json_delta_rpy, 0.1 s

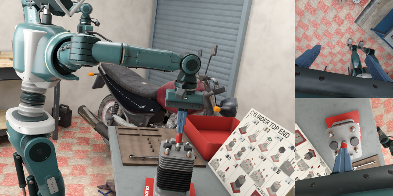R 246 -660 256, 2 -2 -100, -80 60 -3, 0. L 355 352 369, 0 0 -100, 0 -100 0, 110. Base. Camera -396 -1345 592, 57 78 -26, 82 -56 12

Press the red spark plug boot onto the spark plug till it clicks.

{}
